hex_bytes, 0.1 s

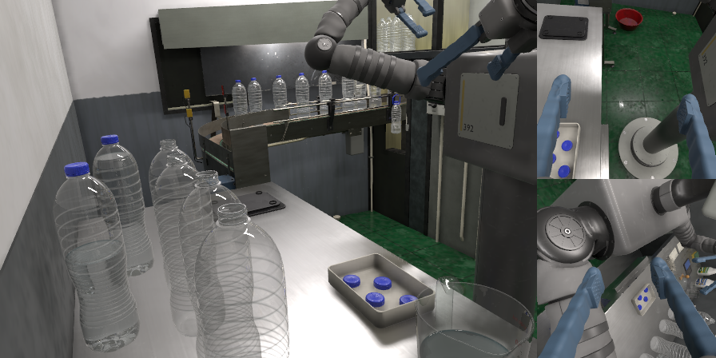R 438 -55 1213, 32 64 -70, 0 -74 -67, 56. L 324 54 717, -21 57 80, 97 2 24, 124. Camera 437, -2 29 96, 100 8 0

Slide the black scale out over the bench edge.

69480D8807D775A7B88C1800800800800800800000
